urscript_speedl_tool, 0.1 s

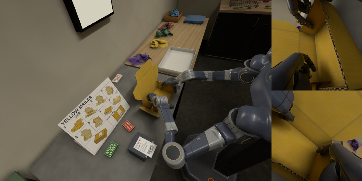R 214 782 728, 2 100 8, -83 -3 56, 96, tips 16 -9 123, 24 105 124, 6 107 125, -10 40 66, -21 39 60. L 47 797 606, -44 89 12, -21 3 -98, 22, tips 16 -20 107, 17 -69 108, 6 -44 71, -10 -41 63, -21 -40 56. Base. Camera 834, -6 72 69, 100 8 0

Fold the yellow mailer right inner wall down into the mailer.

speedl(in_tool([0.000, 0.000, 0.000, 0.00, 0.00, 0.00]), a=5) # right
rq_move(0) # right
set_thumb([0.000, 0.000, 0.000]) # right
set_index([0.000, 0.000, 0.000]) # right
set_middle([0.000, 0.000, 0.000]) # right
set_ring([0.000, 0.000, 0.000]) # right
set_little([0.000, 0.000, 0.000]) # right
speedl(in_tool([0.024, 0.015, 0.017, 0.00, 0.05, 0.10]), a=5) # left
rq_move(201) # left
set_thumb([0.007, -0.009, 0.005]) # left
set_index([0.000, 0.000, 0.000]) # left
set_middle([0.000, 0.000, 0.000]) # left
set_ring([0.001, -0.001, 0.013]) # left
set_little([0.003, 0.006, 0.017]) # left
set_base([0.000, 0.000, 0.00])
